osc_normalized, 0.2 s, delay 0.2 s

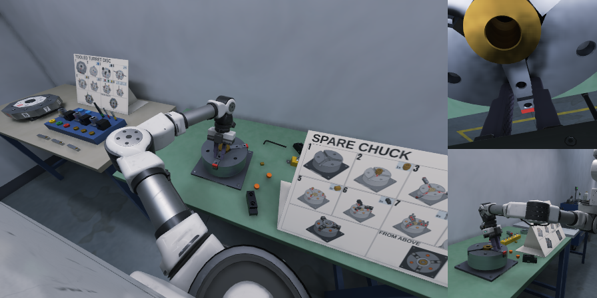R 672 213 124, -35 0 -94, 0 -100 0, 22. Base. Camera 247 29 614, 67 25 -70, 35 -94 0

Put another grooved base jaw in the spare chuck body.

[0.000, 0.000, 0.000, 0.000, 0.000, 0.000, 0.33, 0.000, 0.000, 0.000]
